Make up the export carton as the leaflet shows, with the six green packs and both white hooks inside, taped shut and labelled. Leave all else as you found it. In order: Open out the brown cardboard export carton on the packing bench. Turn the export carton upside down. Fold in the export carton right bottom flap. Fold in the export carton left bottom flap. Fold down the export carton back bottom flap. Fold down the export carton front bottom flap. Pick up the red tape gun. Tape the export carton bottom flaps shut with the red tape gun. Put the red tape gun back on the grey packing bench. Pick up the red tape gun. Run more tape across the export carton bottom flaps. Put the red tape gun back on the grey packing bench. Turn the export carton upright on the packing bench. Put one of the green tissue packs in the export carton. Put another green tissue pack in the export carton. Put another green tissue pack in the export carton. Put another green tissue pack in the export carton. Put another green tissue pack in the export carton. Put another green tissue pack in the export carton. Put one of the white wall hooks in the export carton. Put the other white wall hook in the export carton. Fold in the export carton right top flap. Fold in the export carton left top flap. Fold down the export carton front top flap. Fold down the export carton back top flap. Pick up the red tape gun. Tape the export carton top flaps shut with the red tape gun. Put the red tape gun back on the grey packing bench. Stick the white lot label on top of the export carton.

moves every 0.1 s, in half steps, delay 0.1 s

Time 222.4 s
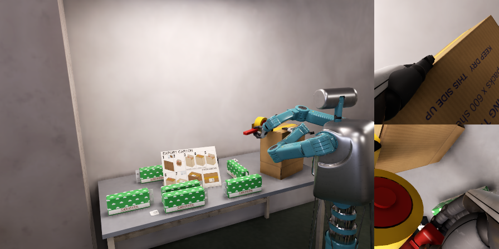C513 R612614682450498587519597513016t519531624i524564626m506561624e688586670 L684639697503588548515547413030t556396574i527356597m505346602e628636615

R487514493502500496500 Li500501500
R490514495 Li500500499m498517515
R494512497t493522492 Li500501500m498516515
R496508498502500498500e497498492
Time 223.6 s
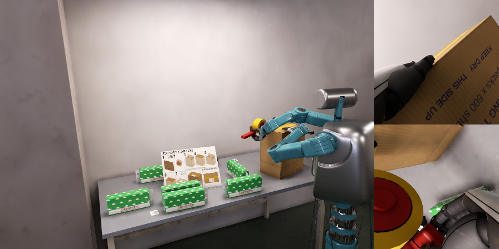C513 R609618680450497587521597515016t517531624i524563626m506561624e685587666 L684639697503588548515547413030t556396574i527356596m504346602e628636615

R500502500
R500508500
R500514500 Lm498517515
R500516500e496516504 Li499501501
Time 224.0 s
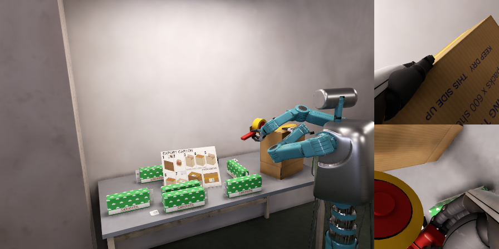C513 R609619679450497587521597515016t515531624i524563626m506562625e685585664 L684639697503588548515547413030t556396574i527356597m504346602e628636615

R498518500e496514500
R498520498e496504496
R498520498e499500494
R500518498e499498494 Lm499516514
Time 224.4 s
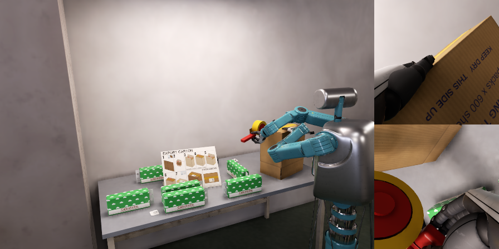C513 R608623679450497587521597515016t515531624i524563626m506562625e684587664 L684639697503588548515547413029t556396574i526357597m504347602e628635615

R500518500e499498494
R500518500e497498494
R502516502e500498498
R506512503e502498502
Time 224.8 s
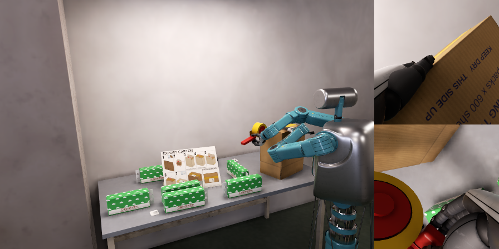C513 R608627679450497587521597515016t515531624i524563626m506562625e684587663 L684639697503588548515547413030t556396574i526357597m504347602e628635615

R507508507 Lm499516515
R509506507 Li500500501
R511502509e507504515
R511500509e508508519 Li501500500
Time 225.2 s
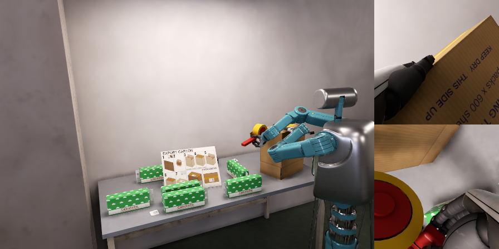C513 R610629679450497587521597515016t515531624i524563626m506562625e684587664 L684639697503588548515547413030t556396574i526356597m504346602e628635615

R507500507e505512514 Li501501501
R504500504e503512510
Rt495522492m500490496 Li500500499
hold
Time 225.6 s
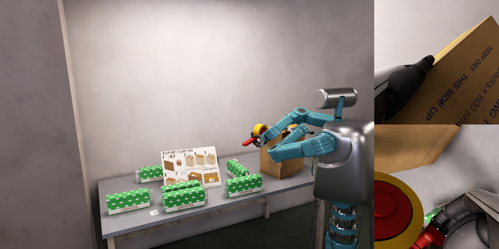C513 R611630681450497587521597515016t514531624i524563626m506562625e685589667 L683639697503587548515547413029t556396574i527357598m505347602e628635615

hold
R504498504 Li500499498
R506498505 Li500499498m498516514
R508498505 Li500499498
R507500507e505508511 Li500499497
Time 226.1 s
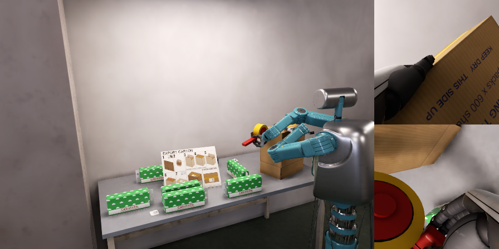C513 R611629681450497587521597515016t513531624i524563626m506562625e685589668 L684639697503587548515547413029t556396574i527357598m505347602e628635615

Rt498522492 Li500499497m498515514
Li500499496
Li500498495
R506498505 Li500498495m497515514
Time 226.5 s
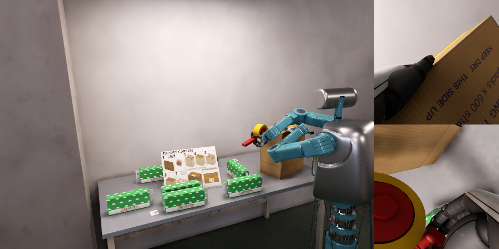C513 R612630681450497586521597515016t512531624i524563626m506562625e686590669 L684639697503588548514547413030t556396574i527356597m505347602e628635615

Rt500522492 Li500500501
R504498504 Li500502504
R502498504e500492496 Lm497516515
R500500502e499490492 Li500501501
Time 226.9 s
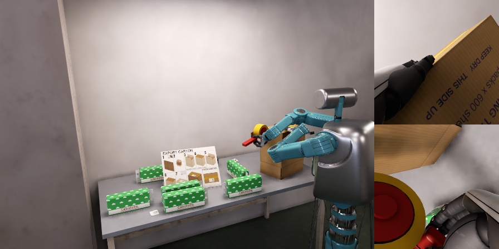C513 R612630681450497587521597515016t512531624i524563626m506562625e686590669 L684639697503588548514547413030t556396574i527356595m505346602e628635615

R500500502e499494494
R502500504t501522492i497483494e500500500 Li500500501
R504502504e504500504
R505500507e503502506 Li500501501
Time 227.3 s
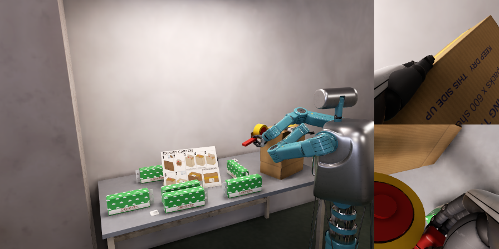C513 R612630681450497587521597515016t512531624i524563626m506562625e686589668 L684639697503588548514547413030t556396574i527356596m504346602e628635615

R507500507e503502506
Re503504506 L498514502490498497500i500501501
Li499500500
Rt503523492
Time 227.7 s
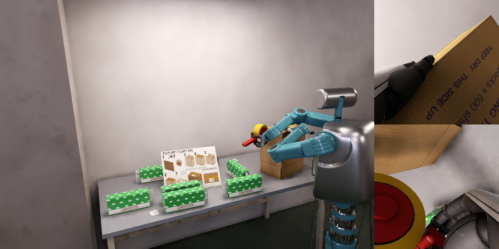C513 R612630681450497586521597515016t512531624i523562626m506562625e686590669 L684639697503588548514547413030t556396574i527356597m505346602e628635615

Lm497516514
hold
R504498504
R502498504e500492496 L498516500m496516514
R500500502e501490494
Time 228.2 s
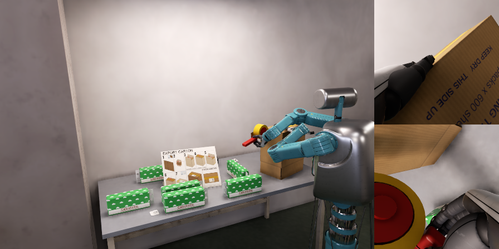C513 R612630681450497587521597515016t513531624i524562626m506562625e686590669 L684639697503588548514547413030t556396574i526356596m505347602e628635615

R500500502e500494496
R500500500e499494494 Li501501501
R500500502e499492494 Le506506499
R502502502e500496498 Lm497517515
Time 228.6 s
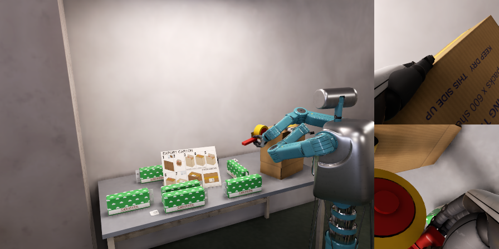C513 R612630681450497587521597515016t515530625i524563626m506561625e685589668 L684639697503588548514547413030t556396574i527356597m504347602e628635615

R504502504e505504509
R504500504
R504500504 Lm496517516
Rm500494497
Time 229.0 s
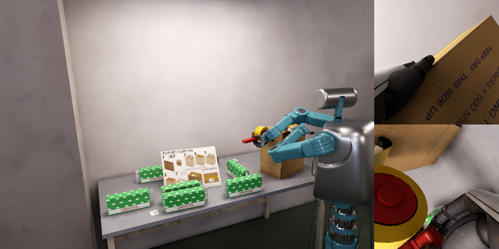C513 R612631681450497587521597515017t518530625i523564626m506560625e686589668 L684639697504588548514547413030t556396574i527356597m504347601e628636615

hold
Rt496524491i498483494
R502500502
hold
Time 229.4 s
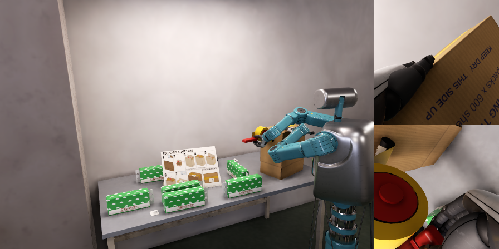C513 R613630682450497587521597515017t518530625i523564626m506560625e686589669 L684639697503588548514547413030t556396574i527356597m504346602e628636615

Rt494523492i498482494e499490494 Li500501501
Re499476488
Re500470482
R498500500 Lm497517515
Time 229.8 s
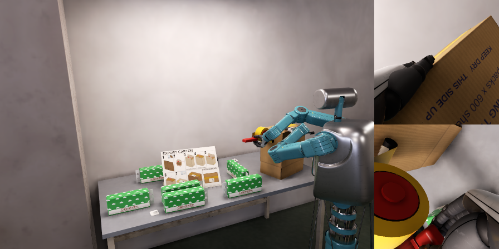C513 R613630682451497587521597515017t518531625i522565626m506560625e686587668 L684639697503588548514547413030t556396574i527357597m504347602e628636615

R498500498502500496500e498506500
R496500498503500494500t493522492i499480493e496516500
R494502497503500494500e496514498
R492502497505500494500e493508489
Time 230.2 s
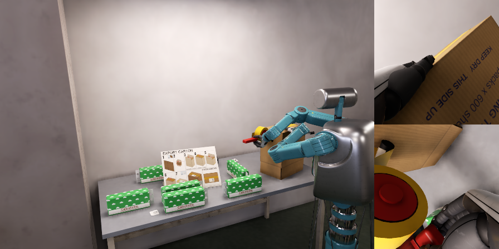C513 R612631681450497587523596516017t518531625i523565626m506560625e685587667 L684639697503587548514547413029t556396574i527357597m504347602e628636615

R494502497505500494500e493498485
R494502497e493490483
R496500498502500496500e497492488
Re501496494 Li499500501
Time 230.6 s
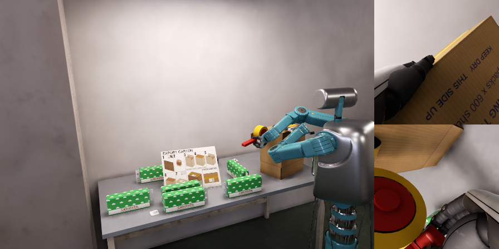C513 R611631681450497587525595518017t515531624i524564626m506562625e684587664 L684639697503587548514547413029t556396574i527357597m504347602e628636615

hold
hold
R500502502
R500504502
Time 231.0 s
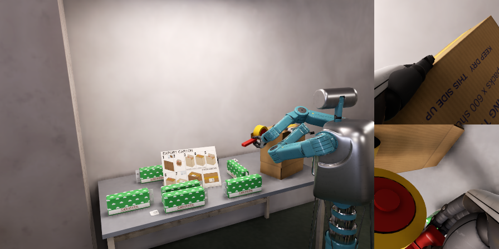C513 R611631680450497587525595518017t515531624i524564626m506562625e684587663 L684639697503587548514547413030t556396574i526356597m504347602e628636615

R498510500e498498496
R498512500e497496488
R498514500e497498490 Li501500500
R500516500e497498490 Li501500499
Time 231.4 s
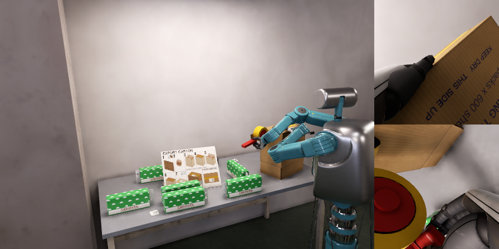C513 R611633680450497587525595518016t514531624i524564626m506562625e683587662 L684639697503588548514547413030t556396574i526356597m504347602e628636615

R500514500e499498492
R502510502e501494494 Li500501500m498517515
R504508504e500502502 Li500500499
R505504509e505504512 Li500499498
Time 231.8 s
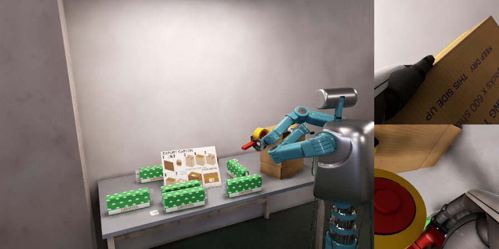C513 R611636680450497587525595518016t514531624i524564626m506562625e683586660 L684639697504587548515547413029t556396574i527357598m504347602e628636615

R507504509e507506515 Li500499497m497516514
R507500509e507504515 Li500499497
R507498507 Li500499497
R507500509 Li500499496
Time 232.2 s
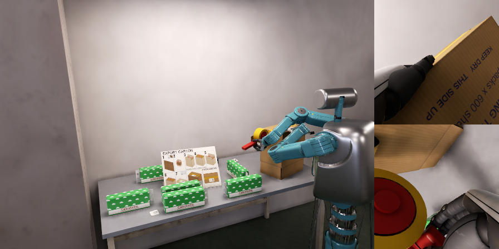C513 R612637681450497586525595518017t513531624i524563626m506562625e683587663 L684639697504587548514548413029t556396574i527357598m505347602e628636615

Rt499522492 Li500498495m497515514
Li500498495
Li500500501
Li499502504
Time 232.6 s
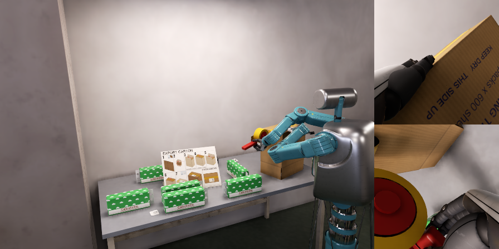C513 R612637682450497586525595518017t513531624i524563626m506562625e684588664 L684639696504588548514547413031t556396574i527355593m505346602e628636615

R504498504 Lm496516515
R504494504498500500500 Li500501501m495516515
R502490504496500504500e507504515
R498484504493500509500t500522492e508512523 Li500500501
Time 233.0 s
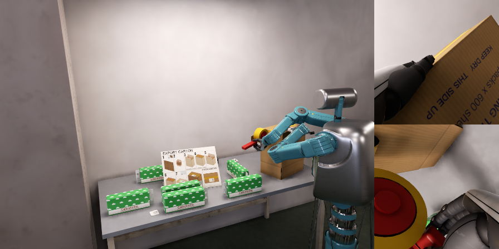C513 R612636682450497586524596517017t513531624i524563626m506562625e684587664 L684639696504588548514547413030t556396574i527356596m505346602e628636615

R496482504491502513500e510510523 Li500501502m495516514
R494478501489500515500e514510527 Li500501501
R494476499488500517500e517514532 Li500499499
R498476504486500521500e521514536 Li500500499m496517515
